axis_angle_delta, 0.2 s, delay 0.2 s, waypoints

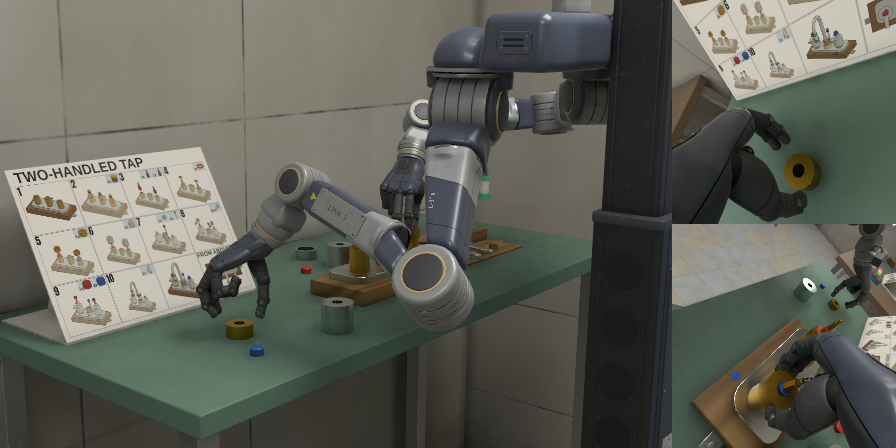R 399 -75 103, -1 0 -100, -32 95 0, 38, tips 15 21 124, 24 73 125, 6 73 125, -10 42 56, -22 41 51. L 389 400 46, 0 0 -100, -86 -51 0, 59, tips 15 -10 124, 24 -83 125, 7 -84 125, -10 -40 66, -21 -39 59. Base. Camera -678 1372 487, 65 -74 -20, -75 -66 0

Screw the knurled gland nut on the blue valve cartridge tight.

right position: 0.0 0.1 0.0; rotation: -0.01 -0.01 -1.00 39.3; gripper: 2.3; thumb: 0.2 2.7 -0.7; index: -0.1 -1.4 -0.3; middle: 0.0 -1.4 -0.4; ring: 0.0 0.0 0.0; little: 0.1 -0.1 0.0
left position: 0.0 0.0 0.0; rotation: -0.45 0.08 -0.89 0.5; gripper: 5.8; thumb: 0.0 0.0 0.0; index: 0.0 0.0 0.0; middle: 0.0 0.0 0.0; ring: 0.0 0.0 0.0; little: 0.0 0.0 0.0
